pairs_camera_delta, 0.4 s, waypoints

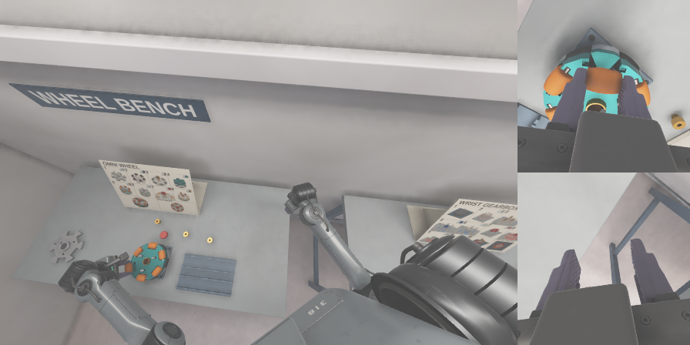R 162 162 816, 0 42 91, 81 -53 24, 56. L -570 411 738, 1 42 91, -39 -84 38, 37. Base. Camera 1809, 0 -42 -91

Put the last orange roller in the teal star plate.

R: position x=+1 y=+0 z=+0 rotation rx=+0.0 ry=+0.1 rz=+0.0 | L: position x=-2 y=+4 z=+7 rotation rx=+0.0 ry=-0.3 rz=+0.3 grip=-13 | base forward=+0 left=+0 turn_left=+0.0
